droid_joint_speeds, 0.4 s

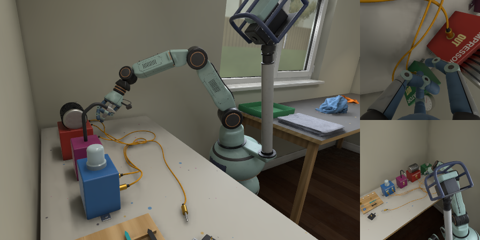R joints 27 17 84 39 43 -59, 624 -201 892, 57 10 -81, 80 15 58, 31, tips 0 29 103, 18 10 146, -18 10 147. Torso joints 49. Base. Camera 833 855 1243, -50 -81 -32, -86 51 4

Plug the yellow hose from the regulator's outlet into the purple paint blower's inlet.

[-0.33, -0.20, 0.32, 0.03, -0.09, -0.17, 0.78, 0.000, 0.000, 0.000, 0.000, 0.000, 0.000, 0.000, 0.000, 0.000, 0.000, 0.000, 0.000, 0.000]
